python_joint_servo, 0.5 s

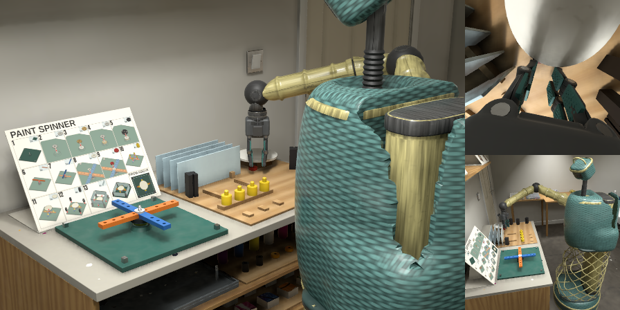R joints 108 47 63 96 101 76 -99, 792 -283 58, -1 0 -100, -60 -80 0, 30. Torso joints 613. Base. Camera -879 1062 731, 77 -57 -29, -60 -80 -1
arm.servo_j([1.882, 0.827, 1.105, 1.670, 1.770, 1.327, -1.729])
arm.gripper.move(0.030)
torso.move(0.613)
base.move(0.000, 0.000, 0.000)

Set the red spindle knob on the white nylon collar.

arm.servo_j([1.873, 0.818, 1.106, 1.610, 1.779, 1.331, -1.780])
